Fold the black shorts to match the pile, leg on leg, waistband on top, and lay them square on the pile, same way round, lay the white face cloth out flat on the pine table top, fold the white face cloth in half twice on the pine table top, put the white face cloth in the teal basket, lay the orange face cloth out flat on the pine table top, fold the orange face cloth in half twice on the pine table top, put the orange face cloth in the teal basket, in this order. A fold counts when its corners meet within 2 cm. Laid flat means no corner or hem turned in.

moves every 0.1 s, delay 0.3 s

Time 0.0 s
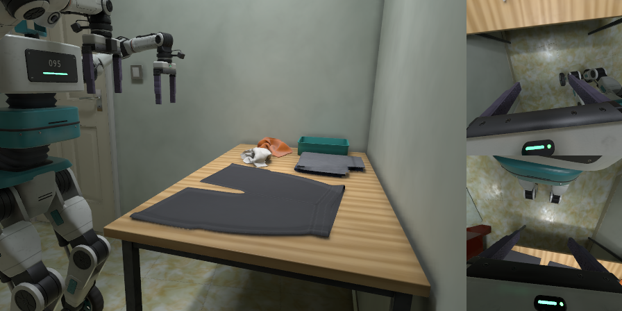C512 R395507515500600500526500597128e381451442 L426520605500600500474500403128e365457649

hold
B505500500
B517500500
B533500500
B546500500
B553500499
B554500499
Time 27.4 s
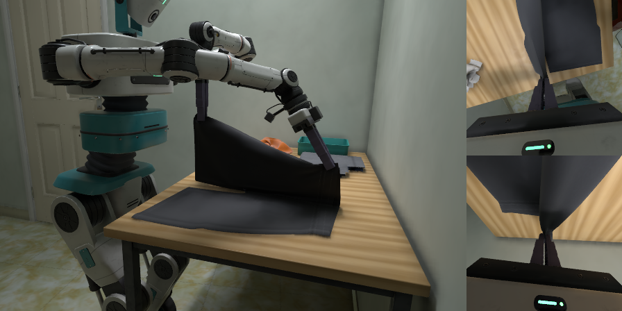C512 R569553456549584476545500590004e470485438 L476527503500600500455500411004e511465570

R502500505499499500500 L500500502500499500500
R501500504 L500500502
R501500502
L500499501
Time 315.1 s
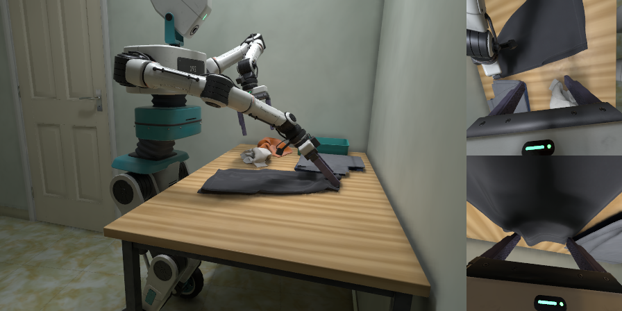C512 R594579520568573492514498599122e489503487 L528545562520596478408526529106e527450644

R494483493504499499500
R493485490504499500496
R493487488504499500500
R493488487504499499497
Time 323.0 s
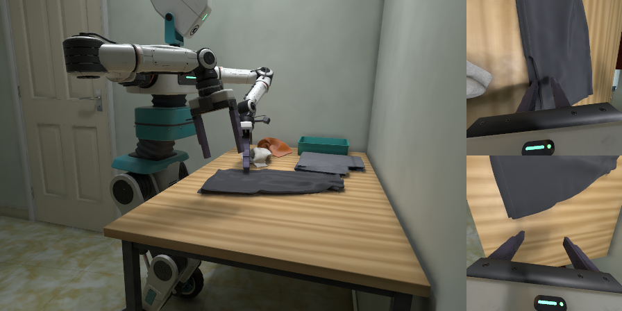C512 R495548469523597489586474455104e418485434 L515579542500585447491447416034e538489641

hold
L500500500501500500500
L500500500502500500500
L500501499504500500500
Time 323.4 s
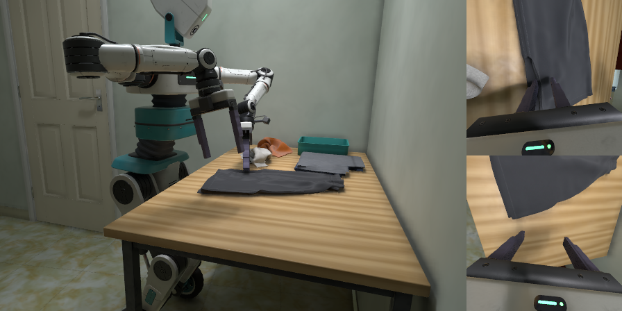C512 R495548469523597489586474455104e418485434 L515579540500585447491447416034e539489640

L500501499506500499500
L500502500507500499500
L500502500507500499500
L500502500507500499500
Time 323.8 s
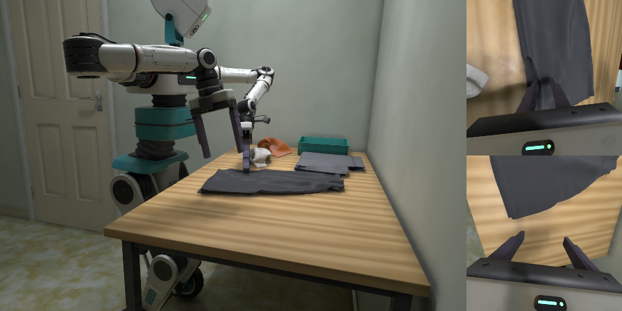C512 R495548469523597489586474455104e418485434 L515579540500587451491451413034e539488637

L500501500506500500500
L500501500505500500500
L500500500503500500494
hold
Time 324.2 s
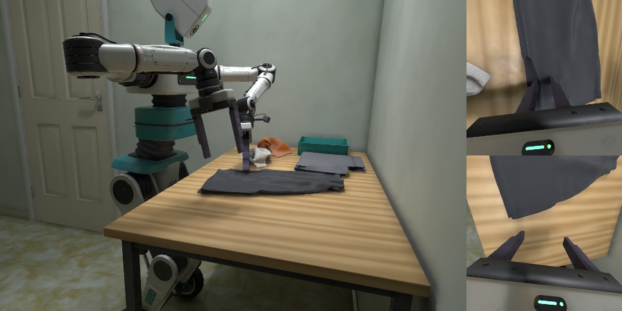C512 R495548469523597489586474455104e418485434 L515580540502592460491460409034e540485630

L500501501500500500488
L500502502
L500502503500500500494
L500501503
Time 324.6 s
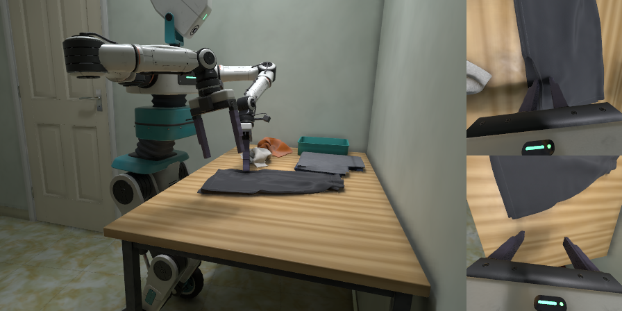C512 R495548469523597489586474455104e418485434 L515580540502593463491464407022e540483627

L500501503500500500494
L500501503
L500501503500500500497
L501501503
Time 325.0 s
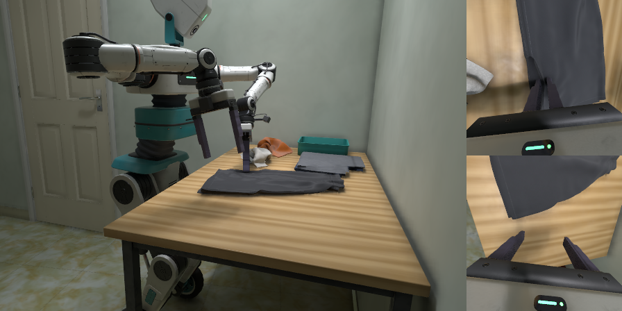C512 R495548469523597489586474455104e418485434 L515580541502593463491464407009e540484628

L501502503500500500495e500496501
L500502503e500497501
hold
L500502502501500500500
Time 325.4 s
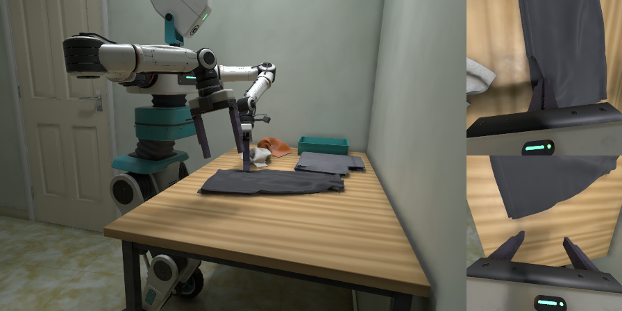C512 R495548469523597489586474455104e418485434 L515581543502593463491463407002e540484629

hold
L500501501
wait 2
L500500501
L500499501
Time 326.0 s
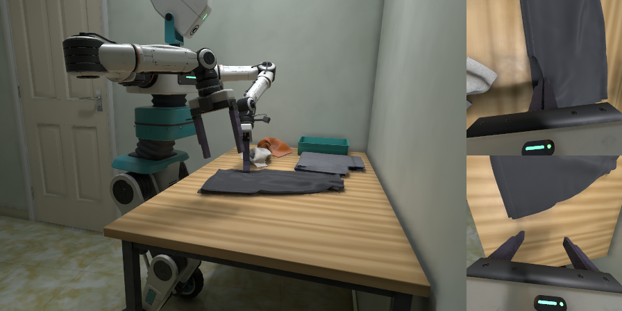C512 R495548469523597489586474455104e418485434 L516581543502593463490463407002e540483629

L500497500
L500495500
L500494500
L500493500
L500493502
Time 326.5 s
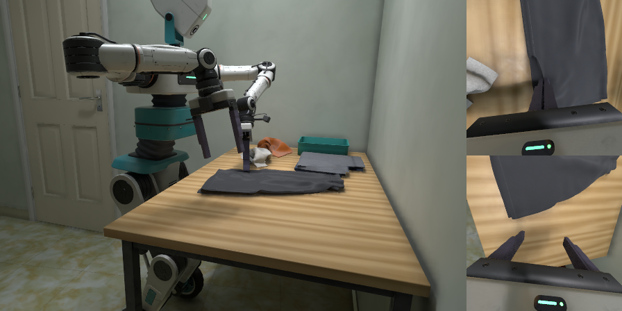C512 R495548469523597489586474455104e418485434 L516580543502593463490464407002e540483630

L500494505
L500496507
L501497508
L501498507
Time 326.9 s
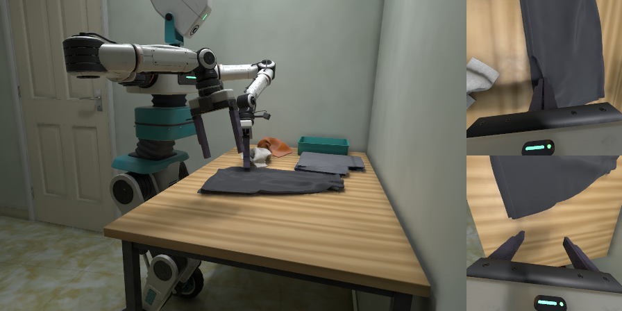C512 R495548469523597489586474455104e418485434 L516577544502593464490464407002e540481630

L500499506
L500500505
hold
L500500502
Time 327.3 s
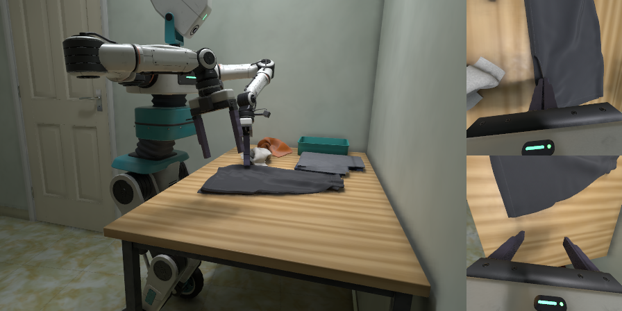C512 R495548469523597489586474455104e418485434 L516576547502593464490464407002e539480634

L500500501
hold
hold
hold
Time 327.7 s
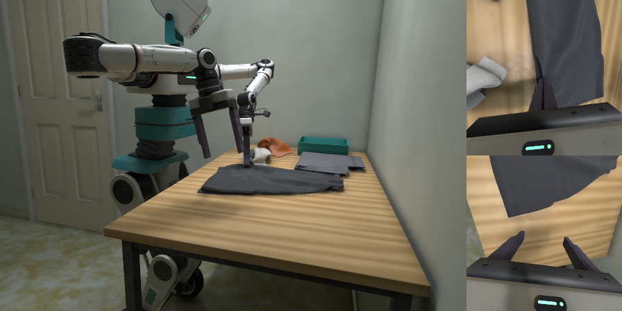C512 R495548469523597489586474455104e418485434 L516576548502593464490464407002e539480636

L500501500
L500503500
L500505500
L500506500
L500506500
L500506500
